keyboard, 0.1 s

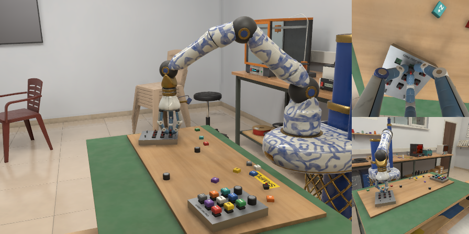R -38 406 1337, -1 100 -1, -8 -1 -100, 14, tips 0 -13 146, 15 9 146, -13 8 147. Base. Camera 462, -1 25 97, 100 4 0

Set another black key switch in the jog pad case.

> a1 f1 x14
